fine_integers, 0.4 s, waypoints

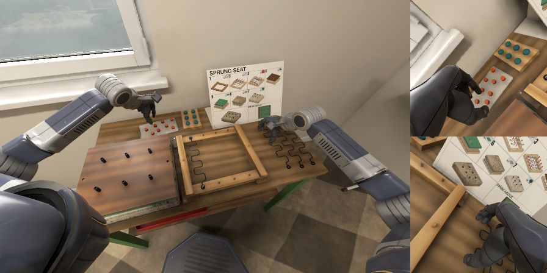R 606 -172 83, 0 0 -100, 90 43 0, 72, tips 15 3 125, 24 90 125, 7 90 125, -10 40 66, -21 39 59. L 528 330 171, 0 0 -100, -99 -14 0, 14, tips 15 -26 124, 15 -67 125, 6 -44 75, -10 -40 66, -21 -39 59. Base. Head 11 50. Camera 109 15 611, 63 13 -77, 19 -98 0
60613,-17150,8294,-16775,-26547,41,7169,1523,343,12462,2419,9006,12544,663,9017,12536,-984,4010,6596,-2146,3852,5907,52844,32984,17069,23696,-20596,23,1445,1533,-2588,12445,1514,-6705,12504,625,-4360,7477,-965,-4014,6636,-2138,-3874,5932,0,0,0,1958,8700

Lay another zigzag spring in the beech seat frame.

63306,-22740,6594,-16801,-26586,-31,7211,1537,290,12461,2416,8967,12542,658,8977,12539,-987,4020,6549,-2110,3876,5847,52861,32982,17100,23696,-20599,19,1475,1528,-2577,12456,1524,-6709,12482,617,-4356,7499,-967,-4020,6653,-2120,-3872,5919,-1,-2,0,1952,8701
